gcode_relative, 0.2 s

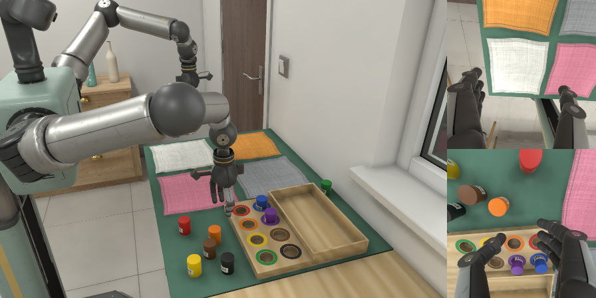R 516 -152 97, 0 1 -100, 0 100 1, 54, tips 0 -36 145, 23 34 147, 0 35 147, -23 35 146. L 520 355 227, 0 0 -100, 0 -100 0, 126, tips 0 76 145, 23 -74 147, 0 -74 147, -23 -74 147. Base. Camera 298 -966 721, 23 86 -46, 96 -27 -2

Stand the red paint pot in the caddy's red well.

T1 G91 G1 X-38.4 Y7.6 Z0.6 A-0.3 B-0.2 C0.0 S54.8
